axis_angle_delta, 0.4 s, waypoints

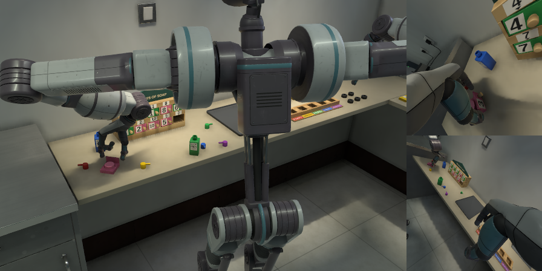R 385 -512 325, -1 0 -100, 67 74 0, 44, tips 21 13 153, 21 102 155, 9 54 93. L 364 462 48, -21 9 -97, -38 -92 0, 44, tips 21 -14 153, 21 -102 155, 8 -54 93. Camera -1004 349 897, 85 -16 -49, -18 -98 2

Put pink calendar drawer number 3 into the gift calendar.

right position: 0.1 0.0 0.0; rotation: -0.29 0.10 0.95 0.8; gripper: 4.5; thumb: 0.0 -0.1 0.0; index: 0.0 0.0 0.0; middle: 0.0 0.0 0.0
left position: 0.0 0.0 -2.6; rotation: 0.12 0.01 0.99 0.6; gripper: 3.2; thumb: 0.0 -1.0 0.0; index: 0.1 1.0 0.0; middle: 0.0 0.0 -0.1
